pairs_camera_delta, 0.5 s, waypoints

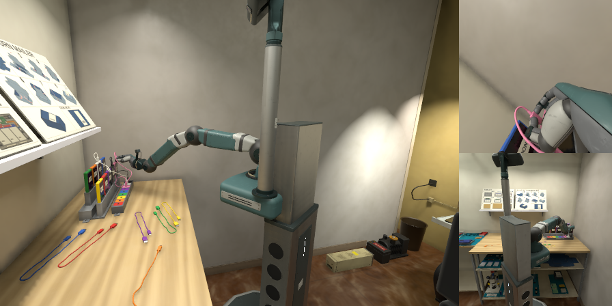R -668 32 1307, -97 -1 -23, -22 -22 95, 1, tips 17 35 106, 19 58 107, 6 45 62. Base. Camera 501, 3 -98 -20

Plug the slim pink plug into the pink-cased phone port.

position x=-17 y=-2 z=+16 rotation rx=-2.0 ry=+0.1 rz=+0.6 grip=-1 thumb thumb_x=+2 thumb_y=+14 thumb_z=-7 index index_x=+3 index_y=-13 index_z=-8 middle middle_x=+0 middle_y=+0 middle_z=+1
